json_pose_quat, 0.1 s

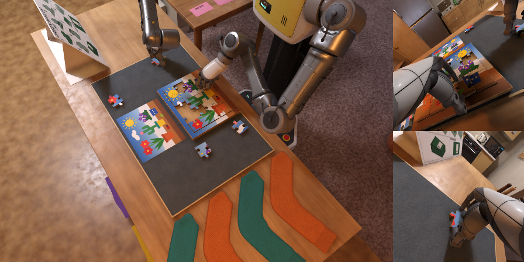R 503 -303 861, 0 -1 -100, 9 -100 1, 30, tips 14 19 122, 16 83 124, 7 47 80, -11 43 71. L 398 -39 884, 3 -6 -100, -100 -5 -2, 26, tips 15 -21 122, 17 -78 124, 7 -49 68, -11 -46 61. Base. Camera 883 606 1896, -27 -41 -87, -83 56 0
{"right": {"position": [0.503, -0.303, 0.861], "rotation": [0.004, 0.999, 0.046, -0.001], "gripper": 0.030, "thumb": [0.014, 0.019, 0.122], "index": [0.016, 0.083, 0.124], "middle": [0.007, 0.047, 0.080], "ring": [-0.011, 0.043, 0.071]}, "left": {"position": [0.398, -0.039, 0.884], "rotation": [0.012, 0.725, -0.688, 0.030], "gripper": 0.026, "thumb": [0.015, -0.021, 0.122], "index": [0.017, -0.078, 0.124], "middle": [0.007, -0.049, 0.068], "ring": [-0.011, -0.046, 0.061]}, "base": [0.000, 0.000, 0.000]}

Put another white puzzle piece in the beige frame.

{"right": {"position": [0.503, -0.303, 0.859], "rotation": [0.004, 0.999, 0.046, 0.000], "thumb": [0.014, 0.019, 0.123], "ring": [-0.011, 0.044, 0.071]}, "left": {"position": [0.397, -0.040, 0.880], "rotation": [0.012, 0.725, -0.688, 0.029], "gripper": 0.011, "thumb": [0.016, -0.033, 0.120], "index": [0.019, -0.065, 0.120], "middle": [0.007, -0.048, 0.069], "ring": [-0.011, -0.046, 0.060]}}
